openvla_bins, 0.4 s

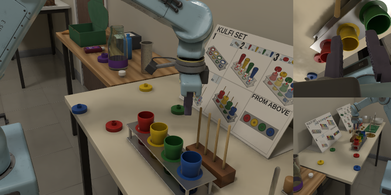R 99 15 729, -1 90 44, -6 43 -90, 28. Camera 496, 1 -90 -44

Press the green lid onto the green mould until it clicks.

129 114 201 128 128 128 100
